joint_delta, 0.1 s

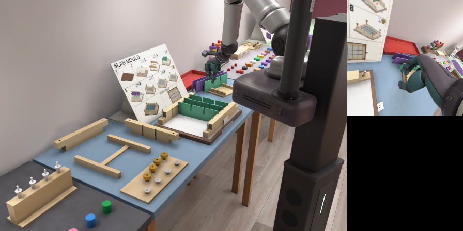R joints 7 55 -16 103 -23 -22 34, 593 -171 970, 10 -2 -99, 94 -33 10, 25, tips 15 22 125, 23 62 126, 6 61 126, -9 40 66, -22 39 60. Torso joints 860. Base. Camera -552 928 1524, 72 -54 -44, -60 -80 1

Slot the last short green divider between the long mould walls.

R682536633384235521538488t500512500i500497500m500498500r500500500l500500500 B500500500
